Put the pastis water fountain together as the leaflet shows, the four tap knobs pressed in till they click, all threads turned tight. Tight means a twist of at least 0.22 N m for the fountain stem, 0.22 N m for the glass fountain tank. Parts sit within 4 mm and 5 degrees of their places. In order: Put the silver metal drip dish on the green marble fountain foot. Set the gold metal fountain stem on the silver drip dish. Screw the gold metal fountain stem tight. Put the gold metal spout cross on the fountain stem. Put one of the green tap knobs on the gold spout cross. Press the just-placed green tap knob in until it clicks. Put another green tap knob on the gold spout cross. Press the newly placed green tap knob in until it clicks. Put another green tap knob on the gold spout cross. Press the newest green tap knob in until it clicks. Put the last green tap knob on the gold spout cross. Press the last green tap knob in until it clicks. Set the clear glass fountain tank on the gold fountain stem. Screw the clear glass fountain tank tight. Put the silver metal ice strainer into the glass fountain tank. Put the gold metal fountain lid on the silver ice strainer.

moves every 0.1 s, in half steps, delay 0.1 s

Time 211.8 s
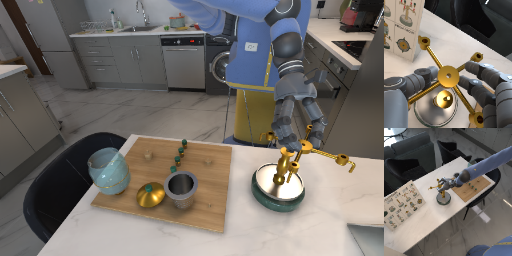C536 R563583341504569428404482477039t500472677i515538678m485527680e471485452

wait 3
R502498501
hold
hold
R503496502
hold
R501496506
R496496518499500502500
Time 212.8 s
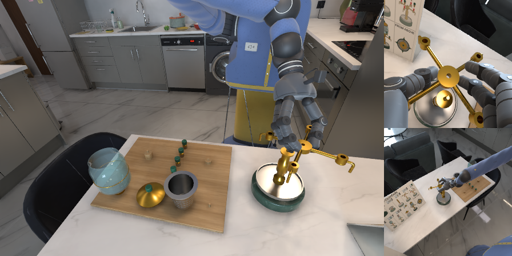C536 R563583341504569428404482477039t500472677i515538678m485527680e470485452

R491498531
R489498534499498502500
R489500530500498503500
R496504522500498503500
R500506513
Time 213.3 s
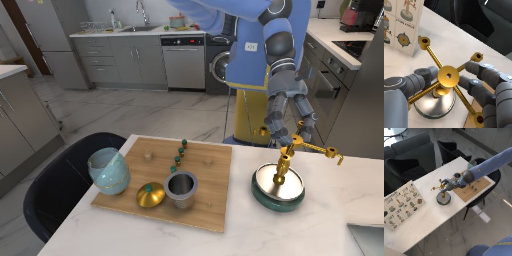C536 R560583348504568427405480477039t500472677i515538678m485527680e467484456

hold
R502498504
hold
hold
hold
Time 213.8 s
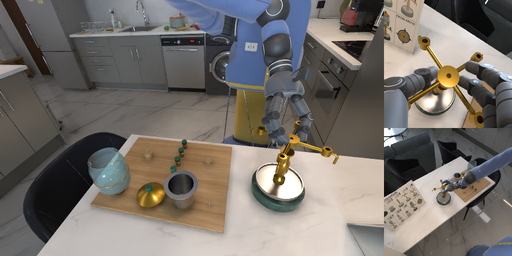C536 R559584349504568427405480476039t500472677i515538678m485527680e466485456

hold
R503498500
R503500500
R504502501
R504502501
R503502502
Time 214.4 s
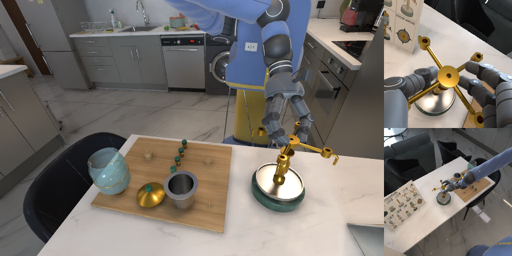C536 R560585349504568427405480476039t500472677i515538678m485527680e466485456

R503504502
R502506501
R503508500
R503508502
R503508502
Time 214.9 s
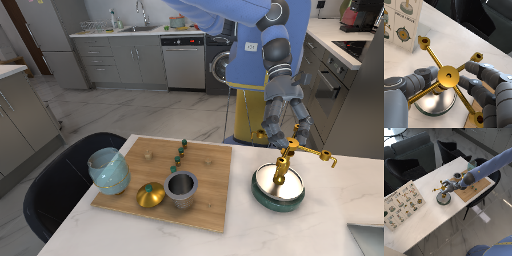C536 R559588349504568427405480476039t500472677i515538678m485527680e466487455

R503506502
R502508501
R502508501
R502508501
R503508502
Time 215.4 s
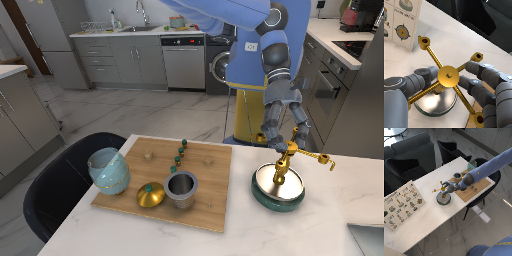C536 R559591349504568427405480476039t500472677i515538678m485527680e466488454

R503508502
R503506502
R502504501
R502502501
R502496501
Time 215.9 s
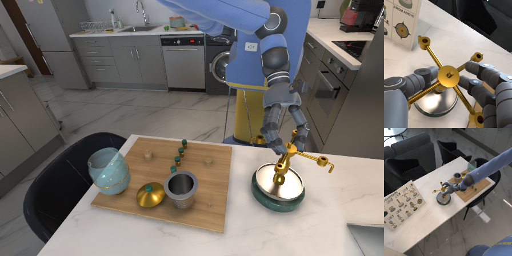C536 R559593349504568427405480476039t500472677i515538678m485527680e466490453

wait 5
Rt500500499
R504498501m500495499
Rt500501500m500501500
Rt500500501i500502500m500503500
Rt500498500i500504500m500504500
Rt500496500i500505500m500504500
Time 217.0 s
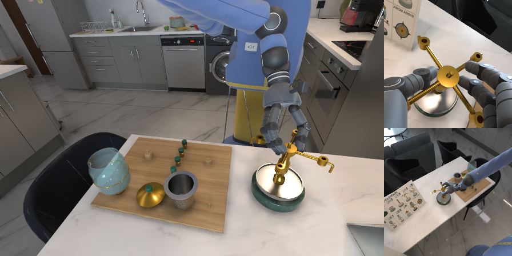C536 R560593349504568427405480476041t500470677i515539678m485529680e466490453

Rt500489499i500509500m500511499
Ri500507500
Ri500502500
Ri500497500m500502499
Ri500495500
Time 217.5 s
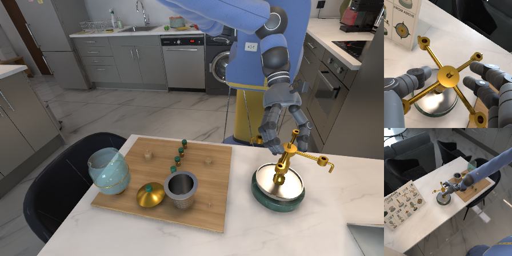C536 R560593349504568427405480476062t500460677i515547678m485540679e466490453

R502486501i500494500
R502468501i500495500
R496446505499504502500
R487430510499508502500
R463432522496512502500
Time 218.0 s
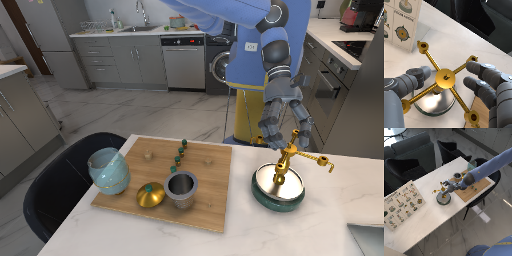C536 R559587349503568427405479477059t500459677i515540678m485540678e466486455

R433452534495516504500e470466545
R414476542495516504500e460478548
R410496544495516504500e453490547
R412510545498514503500
R410520544499512504500
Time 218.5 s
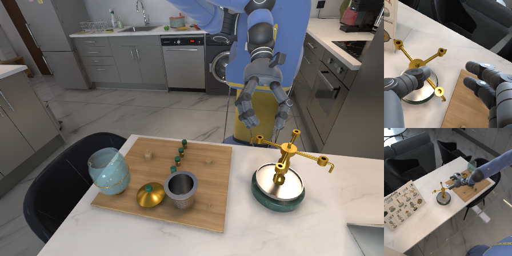C536 R540577358492565424403477490059t500459677i515540678m485540678e458478467

R413526544500512503500
R413532544500512503500e448520541
R414538542502512504500e449522539
R420542541502510504500e448530538
R421548540503510502500e446538537
